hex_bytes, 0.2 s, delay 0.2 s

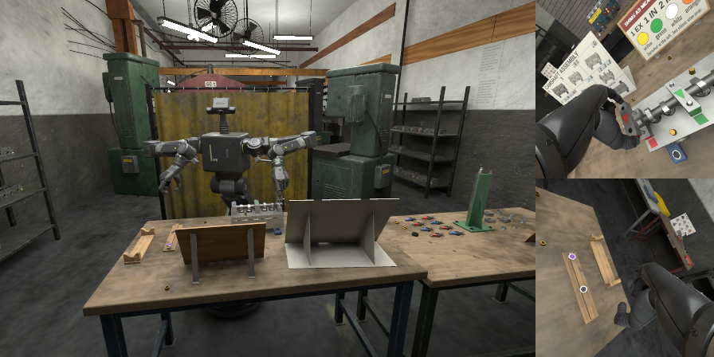R -480 387 1191, -8 99 8, -67 0 -74, 18, tips 17 24 107, 17 70 108, 6 43 74, -10 40 66, -22 39 60. L 50 410 1230, 5 100 0, -14 0 99, 47, tips 16 -5 124, 15 -88 125, 7 -45 63, -10 -42 56, -22 -41 51. Base. Camera 590, 0 26 97, 100 1 0

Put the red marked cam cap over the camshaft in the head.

800800800800800800D0B8008008008008008008008008008008008008008008008018048207FF80180FAC4800800800800800800800800800800800800800800800800800800
